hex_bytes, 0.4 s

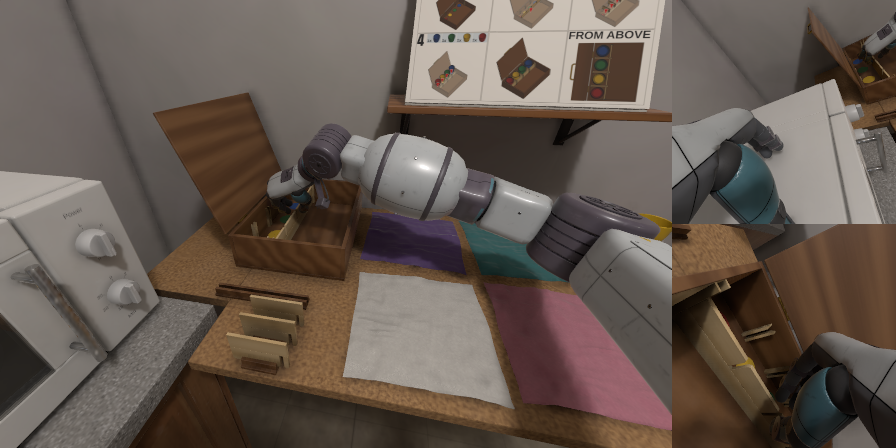R -115 348 656, 8 82 57, -99 -1 15, 20, tips 22 37 153, 30 78 155, 5 78 154. L -487 116 153, 0 100 0, 20 0 -98, 119, tips 21 14 152, 30 -130 154, 6 -130 154. Base. Head -12 31. Camera 1329, 0 52 85, 100 0 0

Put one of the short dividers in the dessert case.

7D97845F984985388CE517FE85C7FD8007C97F38007E2800800800800800800800000800800800800800800800800800800800800800800
